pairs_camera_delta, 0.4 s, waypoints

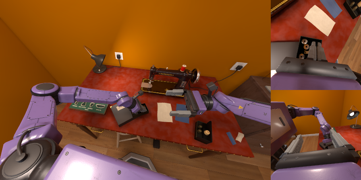R 155 54 424, -100 1 8, 4 -78 63, 94. L 60 138 679, 63 42 65, 30 64 -71, 7. Base. Camera 695, 0 -63 -78

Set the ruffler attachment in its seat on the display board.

R: position x=+0 y=+0 z=+0 | L: position x=+0 y=+0 z=+0 grip=-7 | base forward=+0 left=+0 turn_left=+0.0
